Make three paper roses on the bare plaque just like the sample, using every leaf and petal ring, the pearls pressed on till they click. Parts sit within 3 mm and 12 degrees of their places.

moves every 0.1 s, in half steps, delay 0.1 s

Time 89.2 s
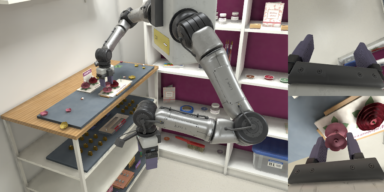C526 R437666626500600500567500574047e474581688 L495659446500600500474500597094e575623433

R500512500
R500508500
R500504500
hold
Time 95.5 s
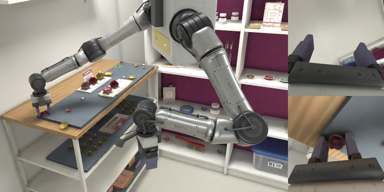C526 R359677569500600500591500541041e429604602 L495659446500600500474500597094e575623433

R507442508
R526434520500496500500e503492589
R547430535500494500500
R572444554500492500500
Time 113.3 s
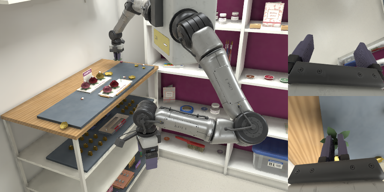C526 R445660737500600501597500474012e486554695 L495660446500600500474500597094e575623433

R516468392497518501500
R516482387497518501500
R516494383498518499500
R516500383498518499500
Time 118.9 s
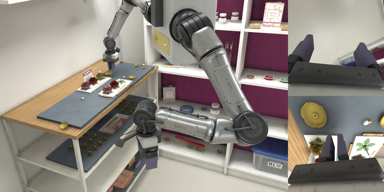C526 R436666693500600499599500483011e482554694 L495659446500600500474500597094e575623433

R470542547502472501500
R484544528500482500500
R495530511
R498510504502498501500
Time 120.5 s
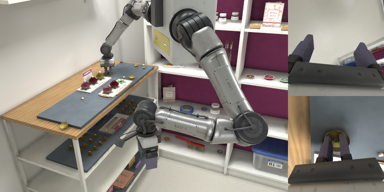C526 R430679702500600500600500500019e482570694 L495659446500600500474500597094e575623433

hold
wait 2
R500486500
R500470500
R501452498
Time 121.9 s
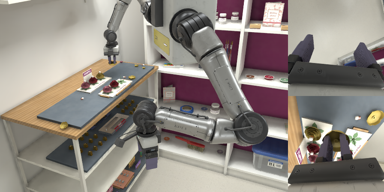C526 R444653680499600500600501497020e480534690 L495660446500600500474500597094e575623433

R559502404500506500500
R547506423
R534508445
R519508471498502499500
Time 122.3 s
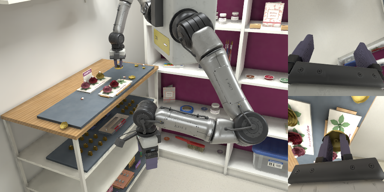C526 R454654664499600500600501494020e481535691 L495659446500600500474500597094e575623433

hold
hold
hold
hold
R500520500500494500500
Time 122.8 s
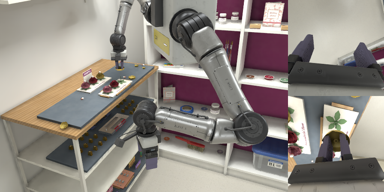C526 R455654663500600500600500494020e481536691 L495659446500600500474500597094e575623433

R500540500500490500500
R500552500500492500500
R500548500500496500500
R500536500
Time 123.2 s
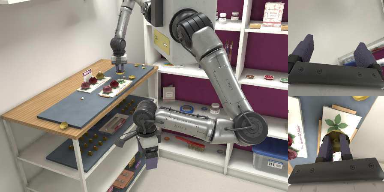C526 R455662663500600500600500499020e481543693 L495659446500600500474500597094e575623433

R500524500
R500516500
R500512500
R501508503
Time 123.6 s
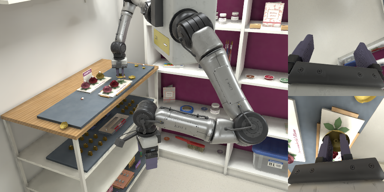C526 R455667663500600500600500499020e481550694 L495659446500600500474500597094e575623433

hold
R500500500
hold
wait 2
R500518500
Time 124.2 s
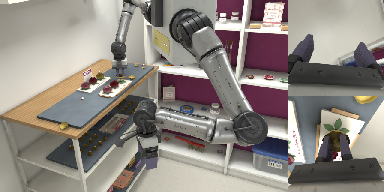C526 R455668663500600500600500499020e481550694 L495659446500600500474500597094e575623433

R500534500
R501534498
R500522500
hold
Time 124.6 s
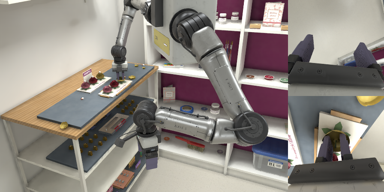C526 R455673663500600500600500499020e482557694 L495659446500600500474500597094e575623433

hold
hold
R500500500500500500492
hold
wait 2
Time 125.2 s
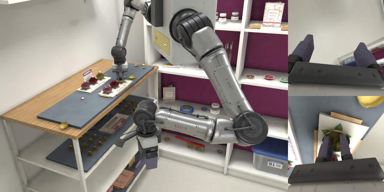C526 R455674663500600500600500499017e482557694 L495659446500600500474500597094e575623433

hold
hold
hold
hold
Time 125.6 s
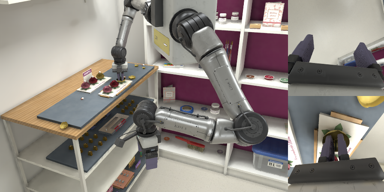C526 R455674663500600500600500499012e482557694 L495659446500600500474500597094e575623433

R500500500500500500511
hold
hold
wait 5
R500500500500488500500
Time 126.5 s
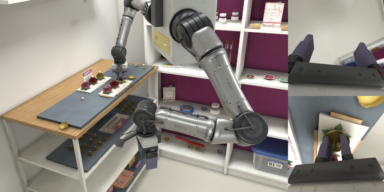C526 R455674663500600500600500499021e482557694 L495659446500600500474500597094e575623433

R500500500500476500500
R500500500500470500500
R498500499500470500500
R498500499500470500500
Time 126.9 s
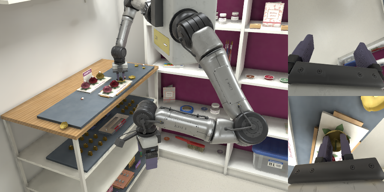C526 R455674663500600500599500515021e482557694 L495659446500600500474500597094e575623433

R500500500500470500500
R502500501500470500500
R502500501500472500500
R500500500500482500500
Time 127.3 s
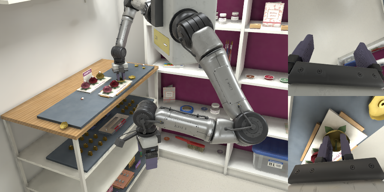C526 R455674663500600500593500536021e482557694 L495659446500600500474500597094e575623433

hold
hold
R500500500500500500490
hold
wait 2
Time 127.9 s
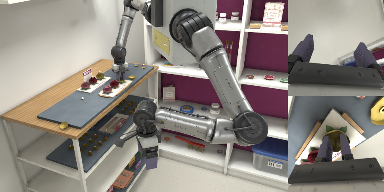C526 R455674663500600500591500541022e482557694 L495659446500600500474500597094e575623433

hold
hold
hold
hold
R500470500
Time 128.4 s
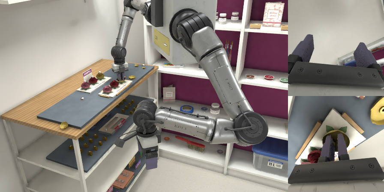C526 R455674663500600500591500541012e482557694 L495659446500600500474500597094e575623433

R504444502500502500540
R516448521502512501540
R534472539500524500540
R552492553500534500540
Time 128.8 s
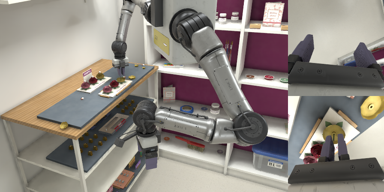C526 R459665667499600500594501533021e481545693 L495660446500600500474500597094e575623433

R558502563500538500535
R557520564501538498500
R552534557500536500500
R537546538500526500500
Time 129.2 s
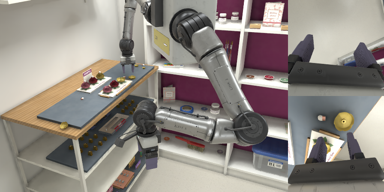C526 R470668679500600500600500507056e483543693 L495659446500600500474500597094e575623433

R521548520500514500500
R507532508501506498500
hold
hold
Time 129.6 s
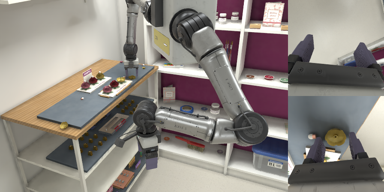C526 R473675682500600500600500500056e484549694 L495659446500600500474500597094e575623433

hold
R499506497
R499514497
R499520497
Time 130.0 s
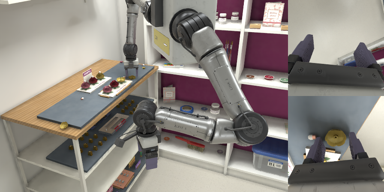C526 R473676682500600500600500500056e484550695 L495659446500600500474500597094e575623433

R498520499
hold
R500504500
hold
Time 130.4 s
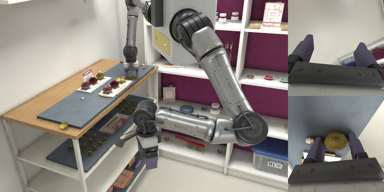C526 R473679682500600500600500500056e484553695 L495659446500600500474500597094e575623433

R500500500499500502497
hold
R500500500500500500500
R500500500501500498497
hold
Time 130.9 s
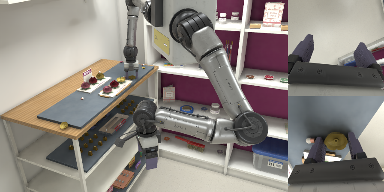C526 R472679682500600500600500500050e484553695 L495659446500600500474500597094e575623433

R500500500500500500497
hold
hold
hold
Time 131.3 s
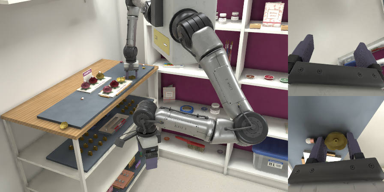C526 R473679682500600500600500500047e484553695 L495659446500600500474500597094e575623433

hold
R500486500
R500472500
R497458501
R496448498
R491430491e503432490
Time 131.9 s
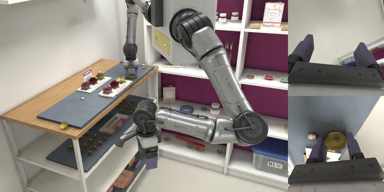C526 R472673682500600500600500500047e484545694 L495659446500600500474500597094e575623433

R483420480e501424485
R467426463500498500500e489432481
R453446447e484460483
R445474437
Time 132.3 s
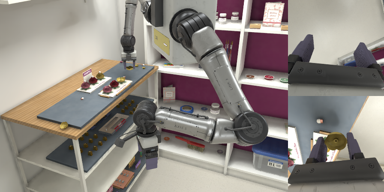C526 R467658676500600501600500501047e483532691 L495660446500600500474500597094e575623433

R443494436498498499500
R453506447
R464510460499498502500
R481508479
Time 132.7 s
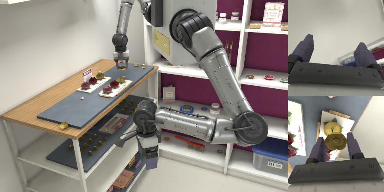C526 R457656665500600500600500502047e481538692 L495659446500600500474500597094e575623433

hold
hold
hold
R500516500
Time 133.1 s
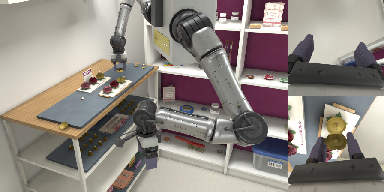C526 R455657663499600500600501503047e481539692 L495659446500600500474500597094e575623433

R500530500
R501538498
R500536500
R500528500
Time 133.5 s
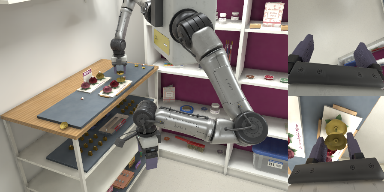C526 R455664663499600500600501503047e481546693 L495659446500600500474500597094e575623433

R502520501
R500514500
R500514500
hold
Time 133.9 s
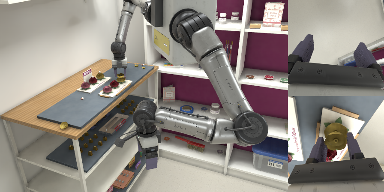C526 R455667663499600500600501503047e482550694 L495659446500600500474500597094e575623433

hold
hold
R500510500
R500520500
R502522501
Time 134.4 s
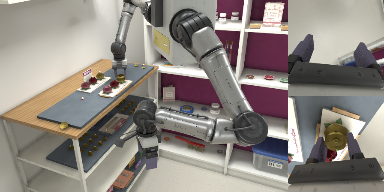C526 R455669663499600500600501503047e482553694 L495659446500600500474500597094e575623433

R500516500500500500508
R500510500
hold
hold
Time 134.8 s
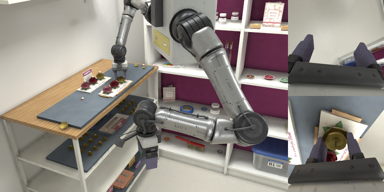C526 R455672663499600500600501503054e482555694 L495659446500600500474500597094e575623433

hold
hold
R500478500
R497458496500500500492
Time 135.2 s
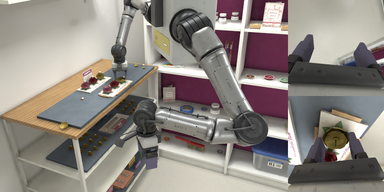C526 R455671663500600500600500503055e482554694 L495659446500600500474500597094e575623433

R485458477503502499500
R472476448503506499500
R461492418504508500500
R453496403506510501500
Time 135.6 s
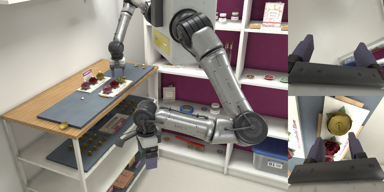C526 R450665654500600502600500499047e482555694 L495660446500600500474500597094e575623433

R447498395507510499500
R445500394507510499500
R448502394505510498500
R448502394507512499500
